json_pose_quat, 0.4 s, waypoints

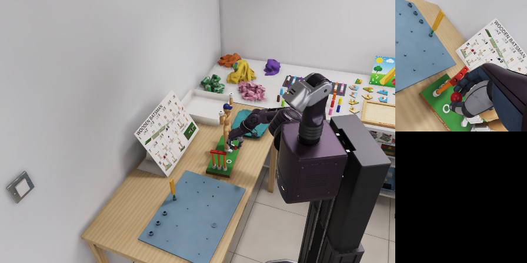R 193 -500 177, 0 1 -100, 98 -19 0, 16, tips 13 24 105, 20 53 105, 6 52 106, -9 35 50, -18 34 45. Base. Camera 392 758 1335, -1 -77 -63, -99 8 -8
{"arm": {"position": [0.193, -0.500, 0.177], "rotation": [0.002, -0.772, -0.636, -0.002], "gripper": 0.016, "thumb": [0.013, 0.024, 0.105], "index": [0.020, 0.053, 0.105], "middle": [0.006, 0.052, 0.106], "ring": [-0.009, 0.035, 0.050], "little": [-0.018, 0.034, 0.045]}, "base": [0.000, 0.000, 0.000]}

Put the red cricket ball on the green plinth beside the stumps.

{"arm": {"position": [0.206, -0.562, 0.114], "rotation": [-0.003, -0.764, -0.646, -0.001], "gripper": 0.002, "thumb": [0.013, 0.031, 0.103], "index": [0.019, 0.049, 0.104], "middle": [0.005, 0.048, 0.104]}}
